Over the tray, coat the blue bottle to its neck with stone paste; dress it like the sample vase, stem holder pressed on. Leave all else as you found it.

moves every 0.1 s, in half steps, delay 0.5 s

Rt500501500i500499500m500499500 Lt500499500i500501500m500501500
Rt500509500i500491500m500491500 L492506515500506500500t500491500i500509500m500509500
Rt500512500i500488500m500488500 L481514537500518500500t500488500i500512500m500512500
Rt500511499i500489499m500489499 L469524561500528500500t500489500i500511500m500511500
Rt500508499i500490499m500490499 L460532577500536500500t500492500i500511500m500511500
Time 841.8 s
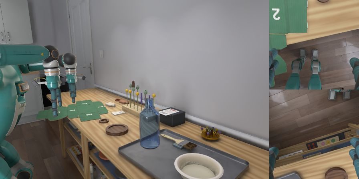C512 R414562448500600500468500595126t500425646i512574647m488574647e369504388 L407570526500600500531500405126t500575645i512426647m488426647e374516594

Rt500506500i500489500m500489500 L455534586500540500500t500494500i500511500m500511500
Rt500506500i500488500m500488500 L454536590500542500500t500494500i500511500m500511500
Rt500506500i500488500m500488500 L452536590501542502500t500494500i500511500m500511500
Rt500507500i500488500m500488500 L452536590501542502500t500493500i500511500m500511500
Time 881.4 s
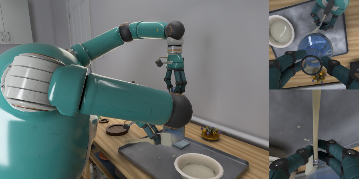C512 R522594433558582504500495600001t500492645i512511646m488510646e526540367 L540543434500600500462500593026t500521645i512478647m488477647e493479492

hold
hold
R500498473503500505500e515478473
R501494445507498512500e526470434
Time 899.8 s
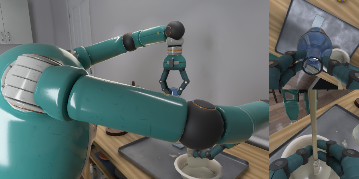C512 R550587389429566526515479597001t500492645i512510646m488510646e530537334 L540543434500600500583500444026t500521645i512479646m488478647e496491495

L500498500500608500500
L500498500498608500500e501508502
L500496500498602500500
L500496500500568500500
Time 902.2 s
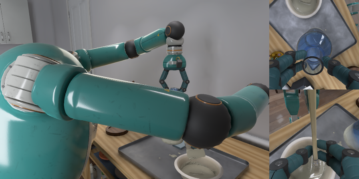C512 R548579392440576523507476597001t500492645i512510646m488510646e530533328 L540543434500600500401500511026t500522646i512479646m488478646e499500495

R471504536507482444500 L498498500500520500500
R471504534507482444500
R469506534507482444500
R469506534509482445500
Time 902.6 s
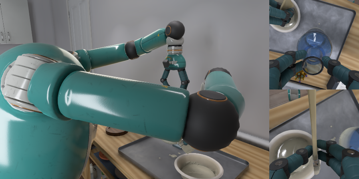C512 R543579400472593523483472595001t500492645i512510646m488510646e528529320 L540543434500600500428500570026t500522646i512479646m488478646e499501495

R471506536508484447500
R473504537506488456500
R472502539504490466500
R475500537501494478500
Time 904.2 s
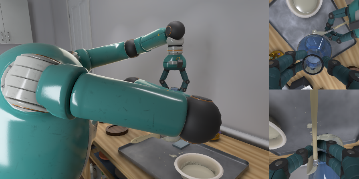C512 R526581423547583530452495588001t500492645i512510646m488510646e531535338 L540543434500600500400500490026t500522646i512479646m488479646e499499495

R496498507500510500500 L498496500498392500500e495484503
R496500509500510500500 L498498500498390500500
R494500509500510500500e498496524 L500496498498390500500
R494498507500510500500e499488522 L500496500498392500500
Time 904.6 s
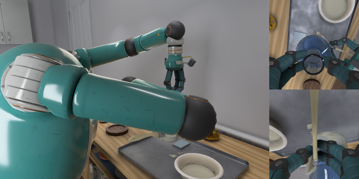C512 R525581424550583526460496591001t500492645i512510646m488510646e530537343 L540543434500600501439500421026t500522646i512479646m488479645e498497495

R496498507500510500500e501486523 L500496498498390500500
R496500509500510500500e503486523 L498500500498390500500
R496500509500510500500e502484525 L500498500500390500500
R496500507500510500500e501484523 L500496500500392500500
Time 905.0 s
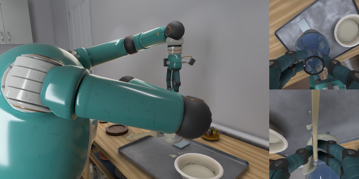C512 R524581426552583522467496594001t500492645i512510646m488510646e530538348 L540543434500600501515501401026t500522646i512480645m488479646e497494495

R496500507500510500500e499486522 L499496498498390500500
R498498508500510500500e499484522 L499496498498390500500
R496500507500510500500e499484522 L500496500500390500500
R496500507500510500500e498484524 L500498500500390502500
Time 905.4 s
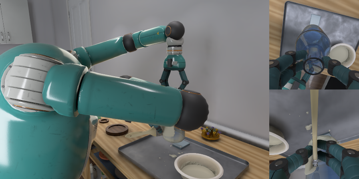C512 R523581427553583518475496597001t500492645i512510646m488510646e530536353 L540543434500600501582500442026t500522646i512480645m488479646e497492495

R498498510500510500500t500529483i500475486m500479489e498484524 L500496500498390500500
R498500510500510500500e497484522 L500496498498390500500
R496500509500510500500e497484522 L498498500498392500500i500523490
R498498510500510500500e497484522 L499496498498390500500
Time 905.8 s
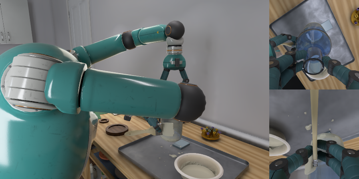C512 R523581429554583513483496598001t500492645i512510646m488510646e530532358 L540543434500600501598500519026t500522646i512480645m488479646e496488495

R498498508500510500500e497486522 L499498498498390501500
R498498508500510500500e497484522 L499496498498390501500
R498500508500510500500e495484519 L500498498498398501500
L500496500498436501500
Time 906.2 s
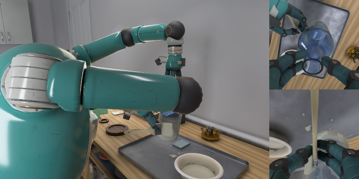C512 R522581430555583509491496599001t500492646i512511646m488510646e530529362 L540543434500600501553499585026t500522646i512479646m488478647e495485494

L498496500498476500500
hold
hold
hold
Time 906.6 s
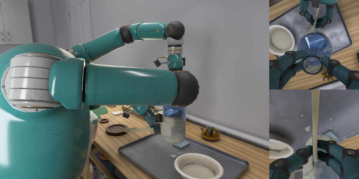C512 R522581432556583504499496600001t500492646i512511646m488510646e529526367 L540543434500600501476499597026t500521645i512479646m488478647e493481493

hold
hold
hold
hold
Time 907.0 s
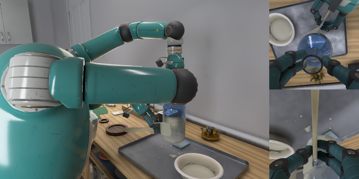C512 R521581432556583503501495600001t500492646i512511646m488510646e529525368 L540543434500600500458500591026t500521645i512479646m488478647e493479493

hold
hold
hold
hold
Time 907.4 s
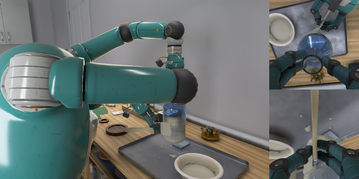C512 R522581432556583503501495600001t500492646i512511646m488510646e529525368 L540543434500600500458500591026t500521645i512479646m488478647e493479493

hold
hold
hold
hold
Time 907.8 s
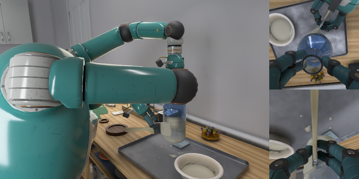C512 R522581432556583503501495600001t500492646i512511646m488510646e529525368 L540543434500600500458500591026t500521645i512479646m488478647e493479493

hold
hold
hold
hold
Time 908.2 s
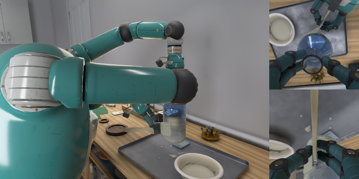C512 R522581432556583503501495600001t500492646i512511646m488510646e529525368 L540543434500600500458500591026t500521645i512479646m488478647e493479493

hold
hold
R502498476501500504500e510474476
R506492446504498511500e519444443
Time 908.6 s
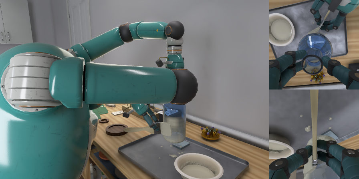C512 R522581432556583503501495600001t500492646i512511646m488510646e529525368 L540543434500600500458500591026t500521645i512479646m488478647e493479493

R520478424504498528500e525434393
R530464415503498548500t500529482m500479490e518450352 L500498498500508502500
R539454413505496559500e501468336 L500496498500546502500
R540456415506496561500 L500498500500586500500
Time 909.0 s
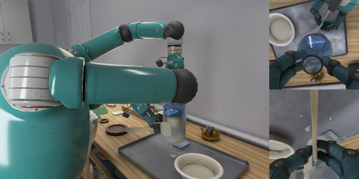C512 R521581432555583503501495600001t500492646i512511646m488510646e529525368 L540543434500600500458500591026t500521645i512479646m488478647e493479493

R540468425508496561500 L500496502500606498500
R539486437508496561500 L500498502500608500500
R539514456509496560500 L500498500500610500500
R537538472511494560500 L502496500500610500500
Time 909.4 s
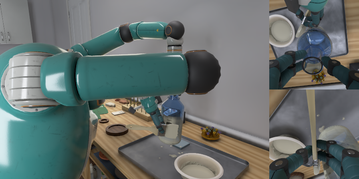C512 R526575416533594507501493600001t500492646i512510646m488510646e533513348 L540543434500600500464500593026t500521645i512479646m488478647e493480493

R539548480513496560500 L500496500500610500500
R544544479513498558500 L500498500500608500500
R550524471511500552500 L498498500500602500500e501508502
R554504463509502547500 L500496500500596498500
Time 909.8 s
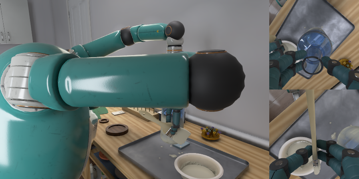C512 R534570401489599513503487599001t500492646i512510646m488511646e530513321 L540543434500600500539500592026t500521645i512479646m488478647e494484494

R547508466507502539500 L500496500500596498500
R533534475504502526500 L498498500500604500500
R518554486501502513500 L500498500500608500500
R507562496 L500496500500610500500
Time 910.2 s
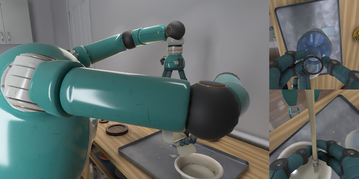C512 R542579396448583521508481598001t500492646i512510646m488511646e530525322 L540543434499600500593501536026t500521645i512479646m488478647e495488494

R500558498 L500496500500610500500
R500552500 L498498500500610500500
R500534500 L498498500500610500500e501508502
R500516502500500500500 L500498500500610500500
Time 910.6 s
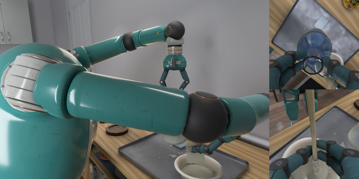C512 R550584390429566525515479597001t500492646i512510646m488511646e531532332 L540543434500600500593500463026t500521645i512479646m488478647e496490495

L500496500500610500500
R500500500 L500496500498608500500
L500498500498580500500
L500496500500538500500
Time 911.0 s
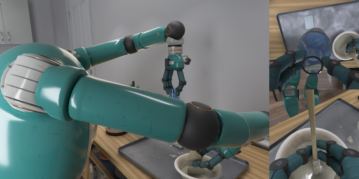C512 R550595389429566525515479597001t500492646i512510646m488511646e530539337 L540543434500600500537500407026t500521645i512479646m488478647e497494495

hold
L500496500
hold
hold
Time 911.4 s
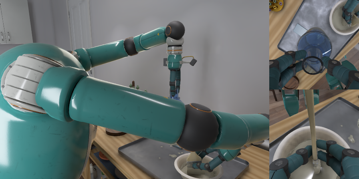C512 R550596389429566525515479597001t500492645i512510646m488511646e530540338 L540543434500600500460500408026t500521645i512479646m488478647e498496495

hold
hold
hold
hold
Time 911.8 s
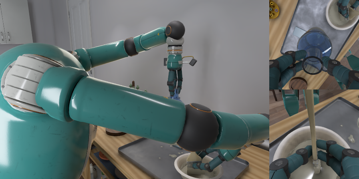C512 R550596389429566525515479597001t500492645i512510646m488511646e530540338 L540543434500600500452500412026t500521645i512479646m488478647e498497495

hold
hold
R500474500e504480491
R500446500
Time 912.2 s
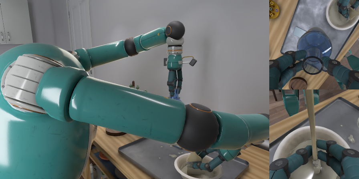C512 R550596389429566525515479597001t500492645i512510646m488511646e530540338 L540543434500600500452500412026t500521645i512479646m488478647e498497495

R498420501499500496500
R490414506501498488500
R484438517503492470500
R475472529507486454500e496462448
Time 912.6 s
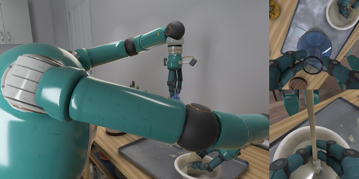C512 R550596389429566525515479597001t500492646i512510646m488511646e530540338 L540543434500600500452500412026t500521645i512479646m488478647e498497495

R469494536508482447500e492468453
R469502536507482444500 Lm500525489
R471504536507482444500
R471504536509482445500 L500498500500502500500
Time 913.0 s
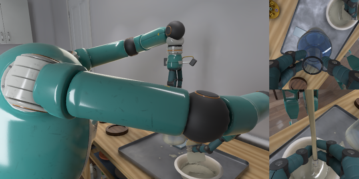C512 R549580390434571525512478597001t500492646i512510646m488511646e531531331 L540543434500600500452500412026t500521645i512479646m488478647e498497495

R469502536509482445500
R469504534507482444500
R469506534507482444500
R469506534508482447500
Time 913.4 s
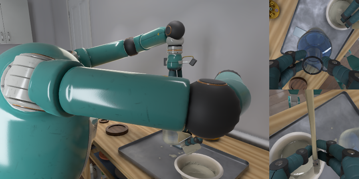C512 R544579398463590522490473596001t500492646i512510646m488511646e529524321 L540543434500600500452500412026t500521645i512479646m488478647e498497495

R471504534508484447500
R473504537508484447500
R471504536507486454500
R471504536504490466500
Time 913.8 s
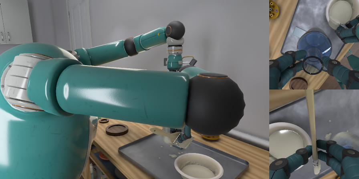C512 R539580406500597525465477591001t500492645i512510646m488511646e528521318 L540543434500600500452500412026t500521645i512479646m488478646e498497495

R472500539501496478500
R477498536501500488500 L498498500498492500500
R482498526499506496500 L498498500498454500500
R488498516500512500500 L500498498500414500500
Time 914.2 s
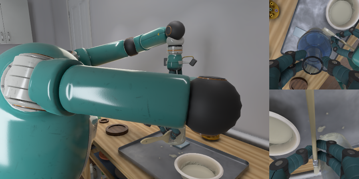C512 R533581414533589532447489584001t500492645i512510646m488511646e529523321 L540543434500600500452500412026t500521645i512479646m488478646e498497495

R491498510500514500500 L500496498500396500500
R491500510500516500500 L501496496498392500500e496482501
R491500512500516500500e502502537 L500496498499390498500
R493500511500516500500 L500496500498390500500
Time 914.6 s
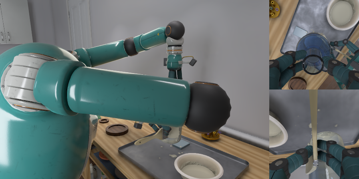C512 R527581421544583534445496583001t500492646i512510646m488510646e531527332 L540543434500600500457500410026t500522646i512479646m488478646e498497495

R493498511500516500500 L498494500498390500500
R491502510500516500500 L499500498498390500500
R493500511500516500500 L500498498500390500500
R493500511500516500500 L500496500500392500500
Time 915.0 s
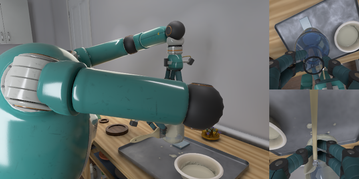C512 R525581423548583529454496589001t500492646i512510646m488510646e532529340 L540543434500600501531501405026t500522646i512479645m488479645e497494495

R493500511500516500500 L500496500500392500500
R493498511500516500500 L500496498498390500500i500523491
R495498513500516500500e498496534 L500496498498390500500
R495500513498514500500e498488534 L498496500500392500500e494480499
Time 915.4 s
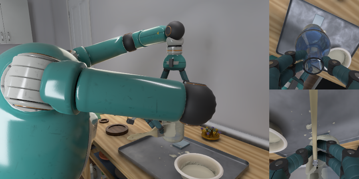C512 R524581425551583523466495594001t500492646i512510646m488510646e532530347 L540543434500600500590500457026t500522646i512479645m488479646e496491495

R495500513498514500500e496486534 L498498500500390500500
R495498511500516500500e497484532 L500496498498390500500
R495500513500516500500e497486532 L499498498498392501500
R497500514500516500500e495488532 L500498498498392501500
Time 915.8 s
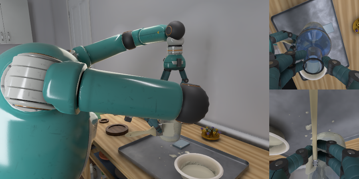C512 R523581428554583516478495597001t500492646i512511646m488510646e531532354 L540543434500600500593500536026t500522646i512479645m488478646e496488494

R497500514500516500500e493486529 L500496498498390500500
R497500512500514500500e494486527 L498496500498396500500
R499500506500508500500e498492516 L498498500498434501500
Re499496506
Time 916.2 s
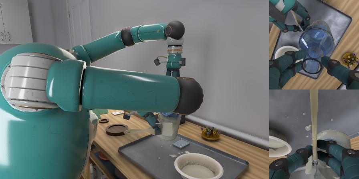C512 R522581430555583509489496599001t500492646i512511646m488510646e530529361 L540543434500600501539499592026t500521645i512479646m488478647e494484494

R500500500
hold
Rt500530481i500476487m500479489
hold
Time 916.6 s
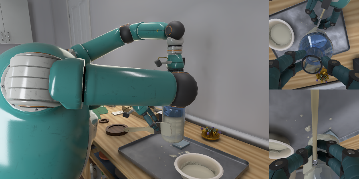C512 R522581432556583503501496600001t500492646i512511646m488510646e529526368 L540543434500600501465500594026t500521645i512478646m488478646e493480493

L498496500
hold
hold
hold
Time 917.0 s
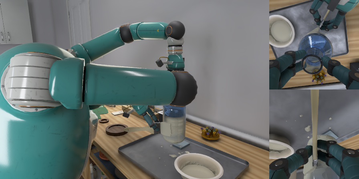C512 R521581432556583503501496600001t500492646i512511646m488510646e529526368 L540543434500600500461500592026t500521645i512478646m488478646e493480493

hold
hold
hold
hold
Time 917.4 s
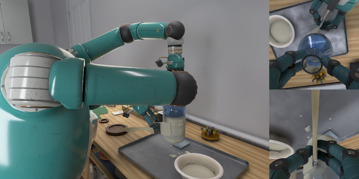C512 R521581432556583503501496600001t500492646i512511646m488510646e529526368 L540543434500600500462500592026t500521645i512478646m488478646e493480493

hold
R502498474501498504500e510476474
R506496446504498511500e520448441
R520480424506498528500e525438393
